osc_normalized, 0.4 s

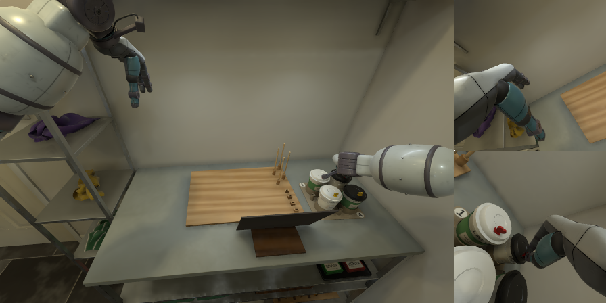R 709 -658 154, 2 -58 -81, 96 -22 18, 0, tips 21 50 152, 25 67 155, 9 56 79. L 742 197 561, 0 0 -100, -100 0 0, 119, tips 22 14 152, 30 -130 154, 6 -130 154. Base. Camera 136 -10 749, 81 -10 -58, -12 -99 0

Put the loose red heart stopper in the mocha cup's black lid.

[-0.001, -0.006, -0.039, 0.000, 0.000, 0.000, 1.00, 0.000, 0.000, 0.000, 0.000, 0.000, 0.000, 0.000, 0.000, 0.000, 0.000, 0.000, 0.000, 0.000, 0.000, 0.000, -1.00, 0.000, 0.000, 0.000, 0.000, 0.000, 0.000, 0.000, 0.000, 0.000, 0.000, 0.000, 0.000]
